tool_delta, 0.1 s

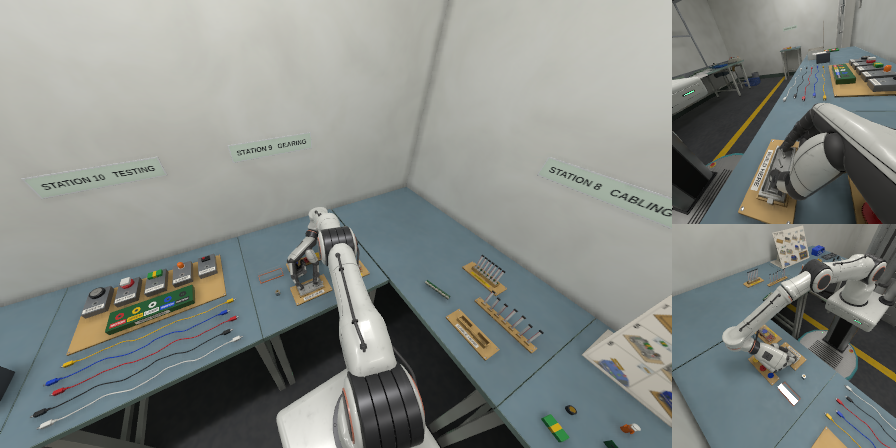R -118 799 562, 28 71 -65, -90 -4 -43, 22, tips 21 36 176, 21 97 178, 9 62 97, -14 59 86, -31 57 78. Camera 837, 0 64 76, 100 0 0

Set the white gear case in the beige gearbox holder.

R501500499500500500497t500501500i500499500m500500500r500500500l501500500
